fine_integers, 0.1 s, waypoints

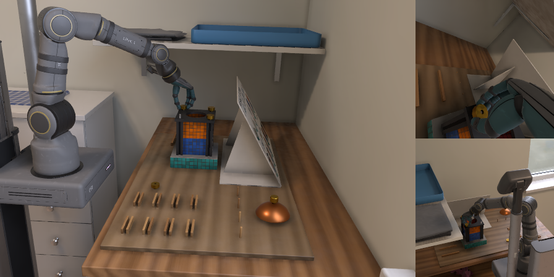R 404 281 996, -1 0 -100, 81 58 -1, 18, tips 13 24 104, 20 54 105, 6 56 105. Base. Camera 579 -1007 1344, -6 94 -34, 100 8 3
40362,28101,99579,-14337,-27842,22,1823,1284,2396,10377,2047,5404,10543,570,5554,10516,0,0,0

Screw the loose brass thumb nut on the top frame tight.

40413,28107,99697,-21641,-22751,74,332,1362,3184,10223,1923,4764,10372,525,4980,10319,-8,16,-1
